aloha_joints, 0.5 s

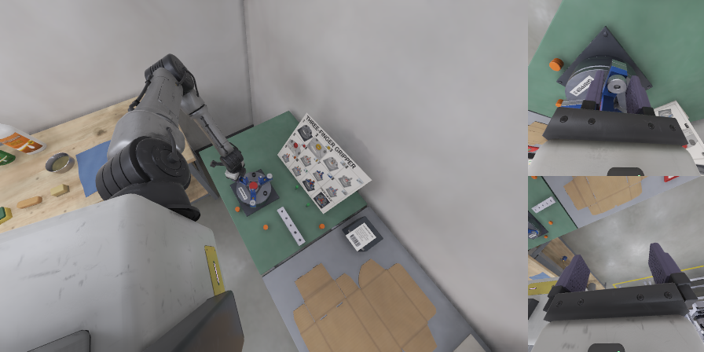R joints 13 122 6 122 128 -89 30, 318 -408 697, 0 0 -100, 0 -100 0, 94. L joints 27 79 -97 114 34 -39 -157, 178 438 115, 0 0 -100, 66 75 0, 36. Torso joints 651. Base. Head 70 66. Camera 180 56 917, 14 38 -91, 94 -34 0
[0.471, 1.380, -1.689, 1.985, 0.585, -0.687, -2.739, 0.39, 0.231, 2.135, 0.106, 2.133, 2.226, -1.559, 0.522, 1.00, 0.651, 0.000, 0.000, 0.000, 1.222, 1.151]

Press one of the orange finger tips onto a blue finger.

[0.489, 1.429, -1.681, 2.049, 0.608, -0.713, -2.761, 0.39, 0.231, 2.135, 0.106, 2.133, 2.226, -1.559, 0.522, 1.00, 0.652, 0.000, 0.000, 0.000, 1.221, 1.151]
